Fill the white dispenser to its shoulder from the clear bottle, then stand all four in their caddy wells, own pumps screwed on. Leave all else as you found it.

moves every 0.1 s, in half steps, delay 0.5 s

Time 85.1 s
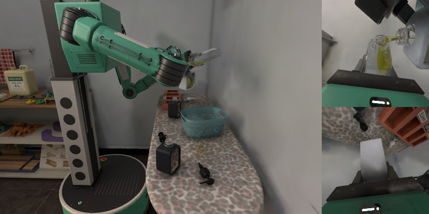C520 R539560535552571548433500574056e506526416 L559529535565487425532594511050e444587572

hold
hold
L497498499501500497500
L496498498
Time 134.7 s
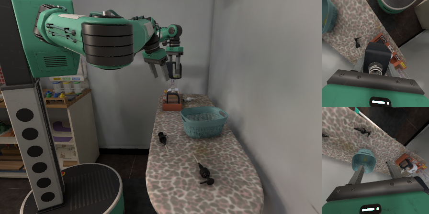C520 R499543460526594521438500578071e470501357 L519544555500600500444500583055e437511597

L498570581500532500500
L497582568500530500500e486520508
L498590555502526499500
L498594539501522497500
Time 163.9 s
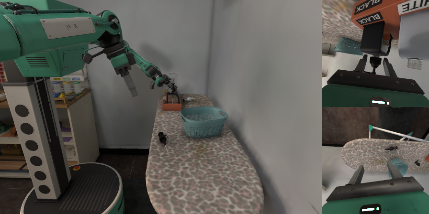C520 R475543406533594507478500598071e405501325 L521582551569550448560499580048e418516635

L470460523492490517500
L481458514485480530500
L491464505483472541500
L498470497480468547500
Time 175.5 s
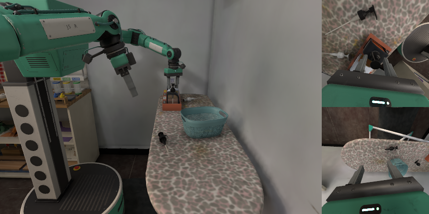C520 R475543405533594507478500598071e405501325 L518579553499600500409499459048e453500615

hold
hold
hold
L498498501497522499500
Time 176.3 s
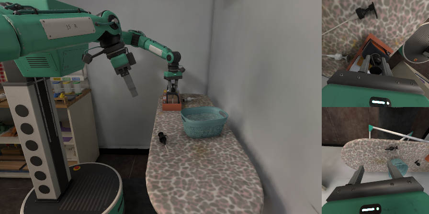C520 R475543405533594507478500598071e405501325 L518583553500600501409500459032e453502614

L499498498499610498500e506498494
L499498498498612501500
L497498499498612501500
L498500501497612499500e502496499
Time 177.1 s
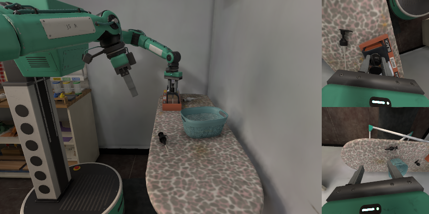C520 R475543406533594507478500598071e405501325 L519583553500600500423500564032e454501614

L497500499498610501500e507494493
L497500499498610501500
L496500500498612501500
L496500500498612501500e506500494
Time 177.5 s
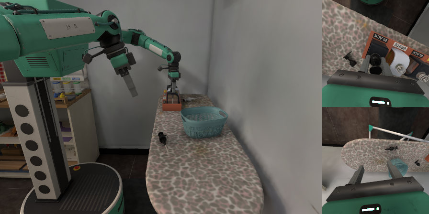C520 R475543405533594507478500598071e405501325 L519583553501600500503500600032e454500614

L497500502498612501500
L497500502500612500500
L497500502500608500500e507494493
L497500502500600500500
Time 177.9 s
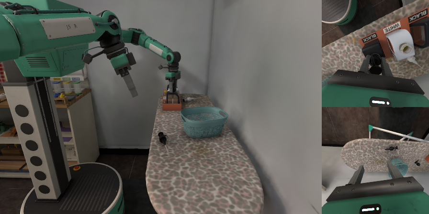C520 R475543405533594507478500598071e405501325 L519583553500600500574499567032e454499614

L497500502501590502500
L497500502501578502500
L496498500501568502500
L497498502501560502500
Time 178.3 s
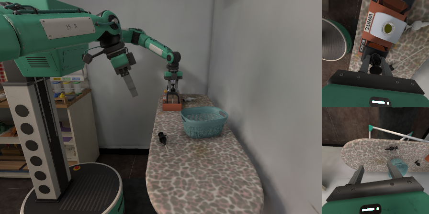C520 R475543405533594508478500598071e405501325 L519583553501600500600499493032e454498614

L497498502500554500500e507494493
L497498502500550500500
L497498502500546500500
L497498502500530500500
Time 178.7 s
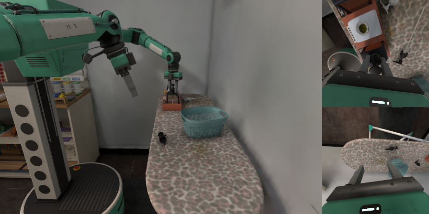C520 R475543405533594507478500598071e405501325 L519583553501600500578499437032e454498614

L497498502500514500500
hold
hold
L498498501500516500500
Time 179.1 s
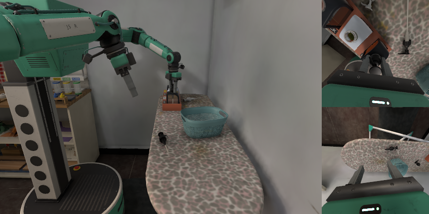C520 R475543405533594507478500598071e405501325 L519583553500600500550500414032e455497613

L498498501502532499500
L496498500502542499500
L496498500500542500500
L496498500500530500500
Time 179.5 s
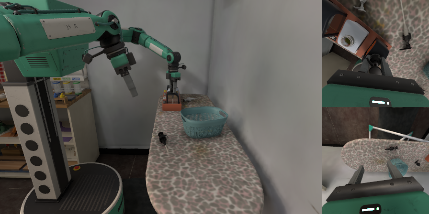C520 R475543405533594507478500598071e405501325 L519583553500600500542500409031e455497613

hold
hold
L498498501500504500516
hold
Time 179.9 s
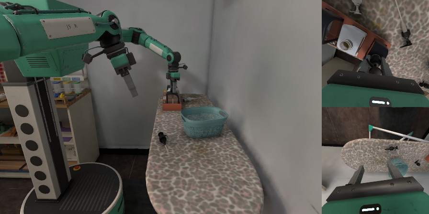C520 R476543405533594507478500598071e405501325 L519583553501600500528500404032e455497613

hold
L498498501
L498496501
L498484501
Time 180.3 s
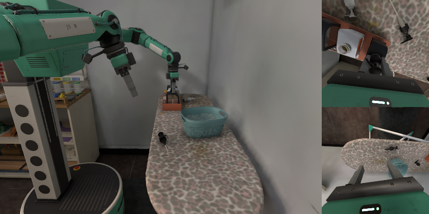C520 R475543405533594507478500598071e405501325 L518583553500600500517500401032e455497613

L498466501
L501440502e499472503
L503422505502498499514e495462508
L516414518501494495500e495462508
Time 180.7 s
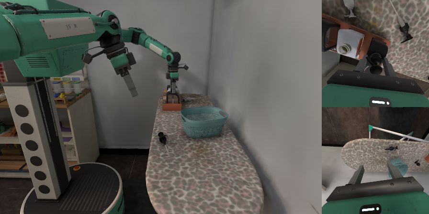C520 R475543405533594507478500598071e405501325 L518583553500600500515500401048e455497614

L529424536504490491500
L550444556504486488500
L564474571507484484500
L573502582507482484500
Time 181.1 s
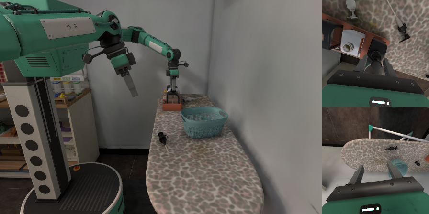C520 R475543406533594508478500598071e405500325 L519575553501600500515500401048e453492615

L573522582507484484500
L568544578504484484500e511516491
L561560568504486484500
L550576559505488485500
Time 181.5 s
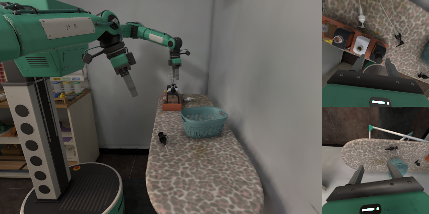C520 R475543405533594508478500598071e405501325 L525562560506600503522501402062e451488617

L541588548504490488500
L529596536503492489500
L518594522502494492500
L507574512501494495500
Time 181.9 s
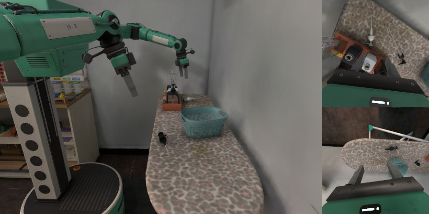C520 R475544406533594507478500598071e405502325 L542567578518598508535502406062e452491616

L502550503e509524480
L498522501e507512489
L497506499501500497500e507502493
Le501502497
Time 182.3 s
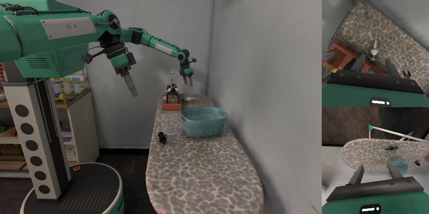C520 R475543406533594507478500598071e405502325 L550585588524596512541501409062e455501612

hold
hold
hold
hold
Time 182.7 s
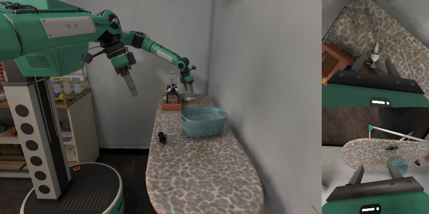C520 R476543406533594507478500598071e405501325 L551594589526596513543500410062e456504610

L502512499
L502528499
L502550499
L500562500
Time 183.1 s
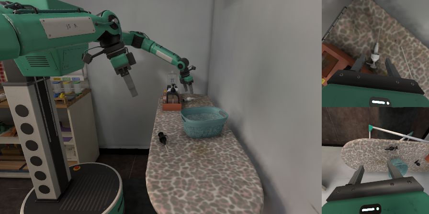C520 R475543406533594507478500598071e405501325 L551595589527596513543500410062e456504610

L498558501
L497542499
L498524501
L499510498
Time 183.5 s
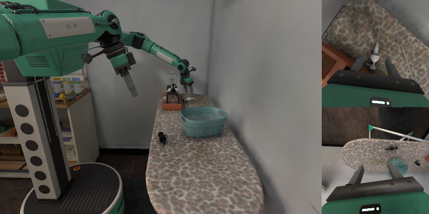C520 R475543405533594507478500598071e405500325 L552599588527596513543500410062e457507608

L497502499
hold
L498498501500500500460
hold
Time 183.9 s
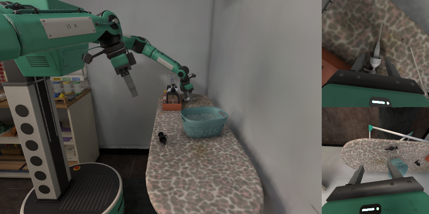C520 R475543406533594507478500598071e405500325 L552610589526596513543500410062e459513605

hold
hold
hold
hold
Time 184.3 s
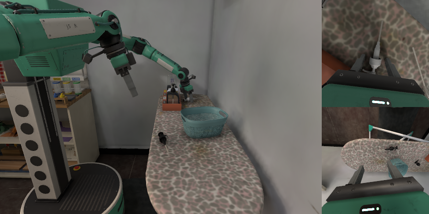C520 R475543405533594507478500598071e405500325 L552611589526596513543500410062e459514604

hold
hold
hold
hold
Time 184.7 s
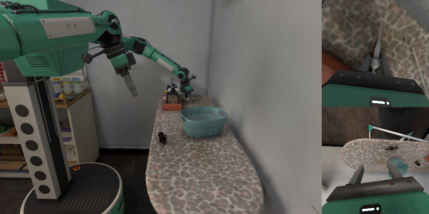C520 R475543405533594507478500598071e405500325 L552611588526596513543500410031e459514604

L498486501
L498472501e503482505
L497446499497494499500e498468515
L496422498495488496500e492460526
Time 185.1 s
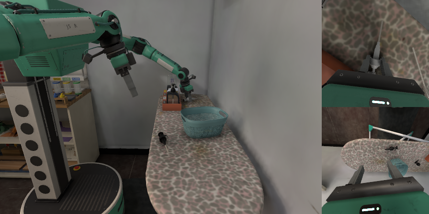C520 R475543405533594507478500598071e405500325 L552611588526596513543500410031e459514604

L493402497492476491500e478452537
L485396495487464487500e474452542
L478396495482454485500
L471406492481448484500
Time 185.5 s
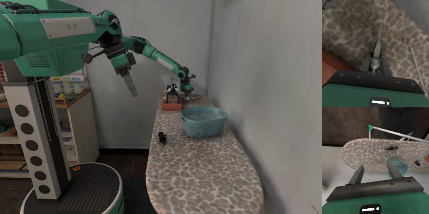C520 R475543406533594507478500598071e405501325 L552608589527595513544500410031e458510606

L468418489478444483500
L465432489475444482500
L462442488474444481500
L460448489474444481500
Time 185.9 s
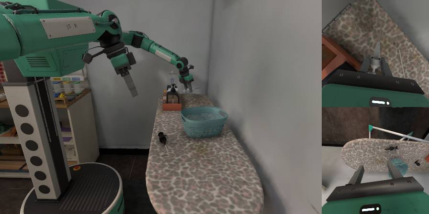C520 R475543406533594507478500598071e405501325 L550588588531594512561490421031e452499616

L459456487472446482500e461488528
L458462488471446483500
L458466486468446482500
L457468487466448483500
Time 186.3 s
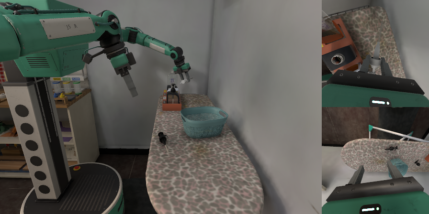C520 R475543406533594507478500598071e405501325 L543571586539591511583469454031e442495625

L457472487466448483500
L457476487466450483500
L457478487465450484500
L458480488463450485500
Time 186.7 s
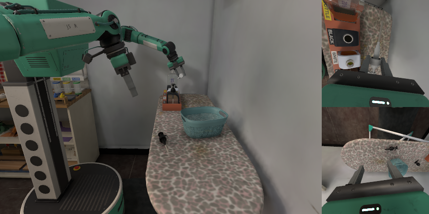C520 R475543406533594507478500598071e405501325 L535563583548587510588452497031e433494631

L459482487462450483500
L459486487462452483500
L459486487460454485500
L460488489457454484500
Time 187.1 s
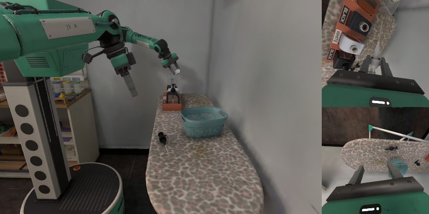C520 R475543406533594507478500598071e405501325 L526557580556582508574446540031e424495636

L462490488456454485500
L465492489456456485500
L470494490458460486500
L477494493459462487500
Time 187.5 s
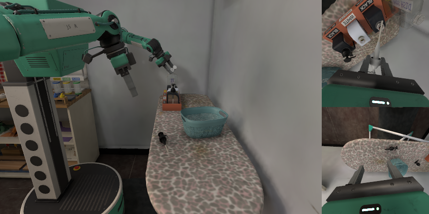C520 R475543406533594507478500598071e405501325 L518554578563577507547455576031e416496639

L485494495469472491500
L492496498480482494500
L495498499488490496500
hold
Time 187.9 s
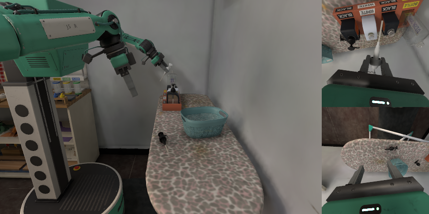C520 R475543406533594507478500598071e405501325 L510552575570571504515479597031e410497641

hold
hold
hold
L519494500502500492500e516500495
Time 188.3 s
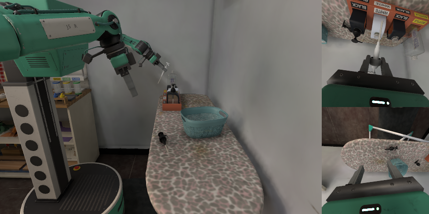C520 R475543406533594507478500598071e405501325 L508552575574567504496499600031e407497642

L540490501502500480500e522504494
L564488501502500468500
L575488504503500463500
L564494501504500467500
